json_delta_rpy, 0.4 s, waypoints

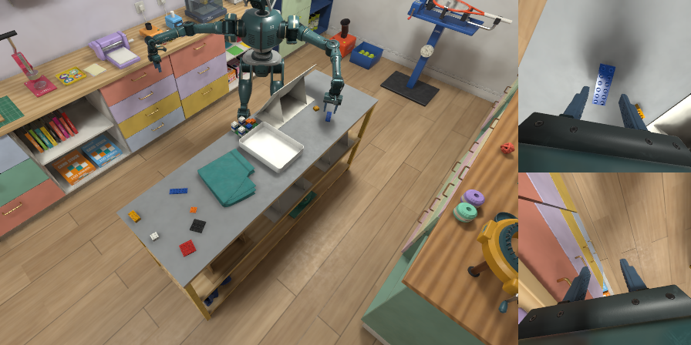R 147 -772 857, 1 -1 -100, 74 67 0, 54. L 546 473 857, 0 -1 -100, -23 -97 1, 54. Base. Camera 2036 78 2114, -60 -3 -80, -5 100 1

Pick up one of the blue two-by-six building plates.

{"right": {"position": {"x": -0.1, "y": 0.0, "z": 0.0}}, "left": {"position": {"x": -0.5, "y": 3.7, "z": -44.9}, "rotation": {"roll": 0.1, "pitch": -0.1, "yaw": 0.0}}}
